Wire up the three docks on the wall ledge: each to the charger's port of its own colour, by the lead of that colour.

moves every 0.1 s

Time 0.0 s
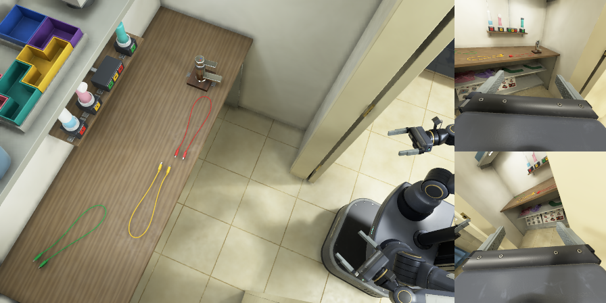C569 R681834390402517489497542591110e790799343 L618821287435511575576500565110e732799235

R500500500500500500491 L500500500500500500487
R498501499501500499500 L500502503499500499500
R495503497502499497471 L501504508497500497460
R490506493504499494500 L501510516493501495460
R485509490507498490465 L502515525489502492460
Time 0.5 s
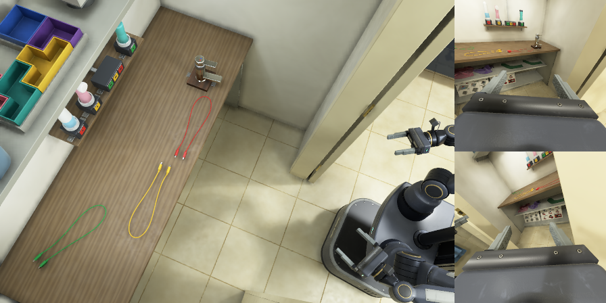C569 R678836387403523489498538593074e789798343 L618824292437520575576501565092e732798237

R480512486510497487500 L504520532486502489460
R478513486511497486469 L505521534485502488460
R479513485511497485500 L505521534485502488460
R479513484510497485484 L505521534485502488471
R479512485510497486500 L505520533485502489500
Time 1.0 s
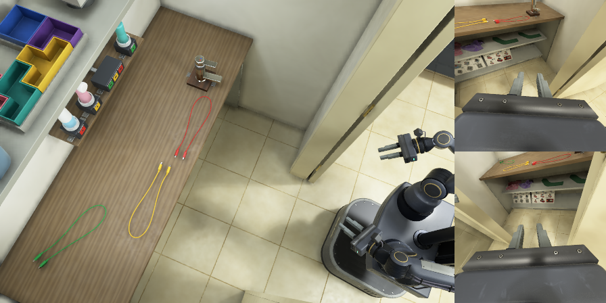C569 R667843379414550491500519598026e783794344 L620835310447552567579501562027e726791248

R479513485511497485500 L505520532485502489500
R480512486510497486500 L504515526489502491500
R481511486509497487500 L504510518493502493500
R485509488508497489500 L503505510496501496500
R490506491506498492500
